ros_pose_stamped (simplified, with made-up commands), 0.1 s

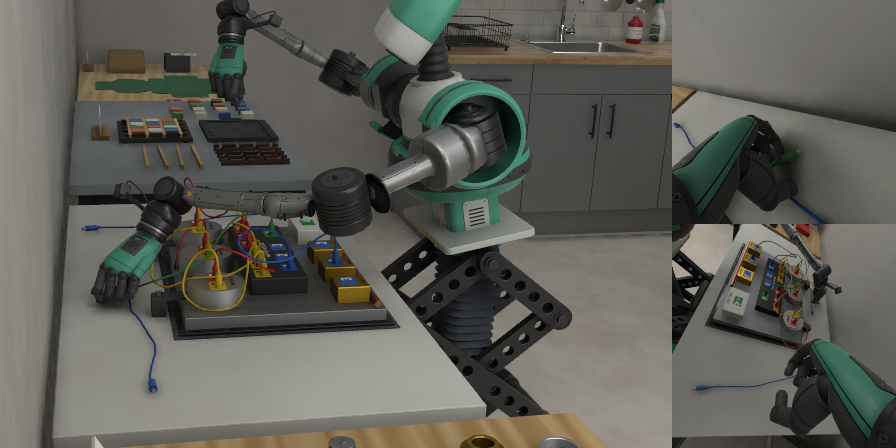R 404 -373 262, -14 -15 -98, 36 92 -19, 11, tips 17 28 106, 17 66 107, 6 44 74, -10 40 66, -21 39 60. L 711 149 -2, 17 -15 -97, -67 -74 0, 8, tips 18 -30 106, 18 -64 108, 6 -43 74, -10 -40 66, -21 -39 60. Base. Camera 763 1915 680, -24 -93 -29, -97 24 4
right_pose: {position: {x: 0.4039, y: -0.3727, z: 0.2625}, orientation: {x: -0.187, y: -0.977, z: 0.087, w: 0.054}}
right_gripper: {position: 0.0113}
right_thumb: {thumb_x: 0.0171, thumb_y: 0.0283, thumb_z: 0.1061}
right_index: {index_x: 0.0174, index_y: 0.0656, index_z: 0.1075}
right_middle: {middle_x: 0.0058, middle_y: 0.0435, middle_z: 0.0740}
right_ring: {ring_x: -0.0099, ring_y: 0.0401, ring_z: 0.0658}
right_little: {little_x: -0.0214, little_y: 0.0393, little_z: 0.0599}
left_pose: {position: {x: 0.7110, y: 0.1487, z: -0.0018}, orientation: {x: 0.927, y: -0.357, z: 0.110, w: 0.041}}
left_gripper: {position: 0.0083}
left_thumb: {thumb_x: 0.0177, thumb_y: -0.0304, thumb_z: 0.1064}
left_index: {index_x: 0.0178, index_y: -0.0640, index_z: 0.1079}
left_middle: {middle_x: 0.0062, middle_y: -0.0433, middle_z: 0.0743}
left_ring: {ring_x: -0.0096, ring_y: -0.0405, ring_z: 0.0660}
left_little: {little_x: -0.0213, little_y: -0.0389, little_z: 0.0598}
base: {forward: 0.0000, left: 0.0000, turn_left: 0.000}

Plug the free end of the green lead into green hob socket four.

right_pose: {position: {x: 0.4042, y: -0.3727, z: 0.2625}, orientation: {x: -0.187, y: -0.977, z: 0.087, w: 0.054}}
right_gripper: {position: 0.0115}
right_thumb: {thumb_x: 0.0165, thumb_y: 0.0282, thumb_z: 0.1061}
right_index: {index_x: 0.0170, index_y: 0.0656, index_z: 0.1077}
right_middle: {middle_x: 0.0057, middle_y: 0.0436, middle_z: 0.0743}
right_ring: {ring_x: -0.0099, ring_y: 0.0402, ring_z: 0.0656}
right_little: {little_x: -0.0208, little_y: 0.0391, little_z: 0.0590}
left_pose: {position: {x: 0.7138, y: 0.1482, z: -0.0002}, orientation: {x: 0.941, y: -0.316, z: 0.118, w: 0.037}}
left_gripper: {position: 0.0089}
left_thumb: {thumb_x: 0.0178, thumb_y: -0.0303, thumb_z: 0.1064}
left_index: {index_x: 0.0183, index_y: -0.0635, index_z: 0.1078}
left_middle: {middle_x: 0.0062, middle_y: -0.0435, middle_z: 0.0735}
left_ring: {ring_x: -0.0104, ring_y: -0.0406, ring_z: 0.0653}
left_little: {little_x: -0.0211, little_y: -0.0390, little_z: 0.0591}
